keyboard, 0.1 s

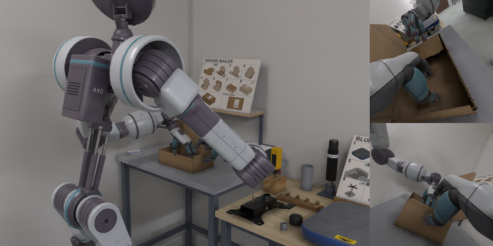R 85 545 1869, -57 62 54, -44 -78 44, 38, tips 21 17 153, 22 98 155, 8 54 93. L -14 614 1984, 0 100 0, -84 0 55, 62, tips 22 -16 153, 30 -98 155, 6 -99 154. Base. Camera 637, 0 21 98, 100 0 0

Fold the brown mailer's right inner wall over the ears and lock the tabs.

R> x1 index 0 -2 0
